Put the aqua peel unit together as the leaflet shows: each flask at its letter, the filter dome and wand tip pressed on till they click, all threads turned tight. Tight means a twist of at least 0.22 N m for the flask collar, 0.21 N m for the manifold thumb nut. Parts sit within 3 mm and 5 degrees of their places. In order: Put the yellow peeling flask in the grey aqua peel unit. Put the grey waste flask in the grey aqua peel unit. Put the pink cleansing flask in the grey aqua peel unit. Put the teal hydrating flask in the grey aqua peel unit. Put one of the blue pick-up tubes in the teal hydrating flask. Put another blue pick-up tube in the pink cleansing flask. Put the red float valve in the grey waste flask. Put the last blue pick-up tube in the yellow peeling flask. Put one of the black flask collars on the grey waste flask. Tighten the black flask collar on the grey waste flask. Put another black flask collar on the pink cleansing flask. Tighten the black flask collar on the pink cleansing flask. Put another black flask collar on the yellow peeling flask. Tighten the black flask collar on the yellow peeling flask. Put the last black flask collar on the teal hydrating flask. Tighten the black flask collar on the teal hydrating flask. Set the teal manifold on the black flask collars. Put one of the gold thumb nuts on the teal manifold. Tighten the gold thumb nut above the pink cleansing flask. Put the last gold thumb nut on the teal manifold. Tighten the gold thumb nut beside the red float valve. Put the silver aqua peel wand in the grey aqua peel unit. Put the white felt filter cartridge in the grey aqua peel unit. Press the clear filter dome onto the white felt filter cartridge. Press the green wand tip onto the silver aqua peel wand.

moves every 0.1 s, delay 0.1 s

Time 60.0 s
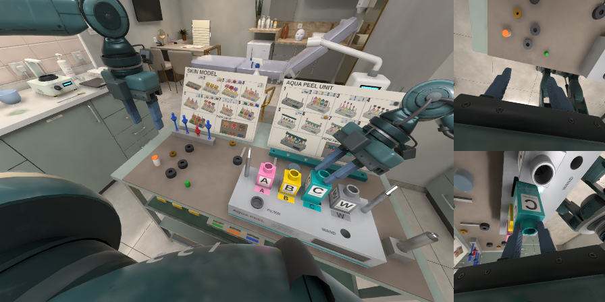C543 R561580307449586492514499401027e627542247 L450561335499600500593501463064e393503287

hold
hold
hold
hold
R504499501500499500500
R508498501
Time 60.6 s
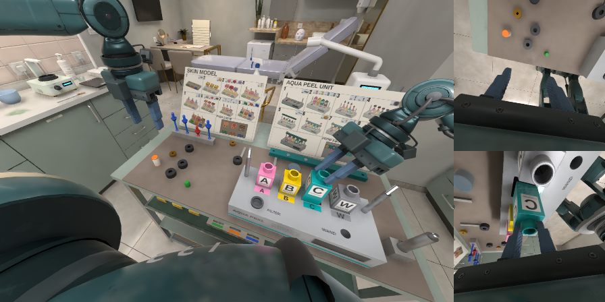C543 R561580307450586492514499401027e627542247 L450561335499600500593501463064e393503287

R506498500500499501500
hold
hold
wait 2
R500500501
R500501501
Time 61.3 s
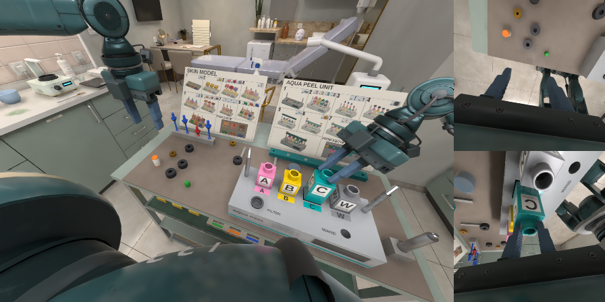C543 R563580307449586491515499401027e627542246 L450561335499600500593501463064e393503287

R500504500
R500506500
R501506500
R500505500
R500505500
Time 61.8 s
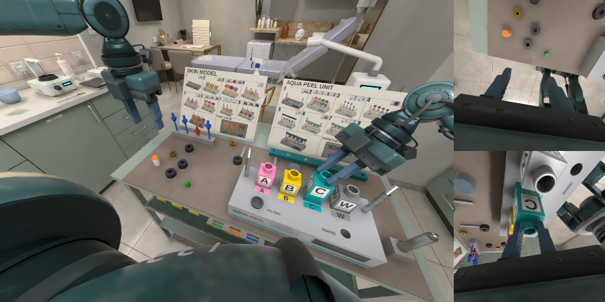C543 R563581307449586491516499401027e627543246 L450561335499600500593501463064e393503287

R500506500
R500506500
R500505500
R500505500
R500506500
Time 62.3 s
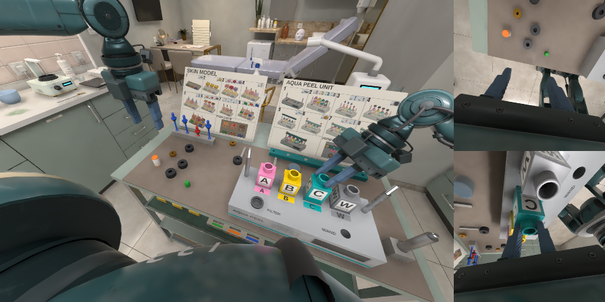C543 R563585307449586491516499401027e627544246 L450561335499600500593501463064e393503287

R500506500
R500506500
R500506500
R500504500
R500503500
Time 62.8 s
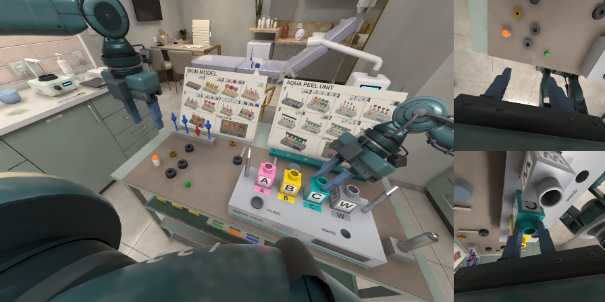C543 R563588307449586491516499401027e627545246 L450561335499600500593501463064e393503287

hold
R500500500
hold
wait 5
L500500503501501500500
L500501507504502499500
